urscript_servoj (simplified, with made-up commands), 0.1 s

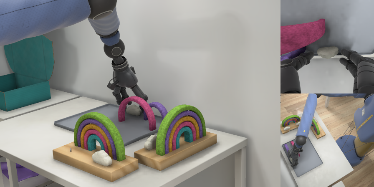R joints 101 -5 -113 75 -57 0 62, 878 287 840, 31 17 -94, -35 94 6, 82, tips 0 -53 177, 15 51 178, -15 52 178. Torso joints 610. Camera 280 -1357 1389, 34 90 -27, 93 -37 -6
servoj([1.7653, -0.0791, -1.9649, 1.3125, -0.9977, -0.0003, 1.0906])
rq_move(117)
set_thumb([0.000, -0.053, 0.177])
set_index([0.015, 0.051, 0.178])
set_middle([-0.015, 0.052, 0.178])
set_torso([0.610])

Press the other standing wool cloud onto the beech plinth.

servoj([1.7689, -0.0827, -1.9769, 1.3117, -0.9854, 0.0040, 1.0963])
rq_move(116)
set_thumb([0.000, -0.053, 0.176])
set_index([0.015, 0.052, 0.178])
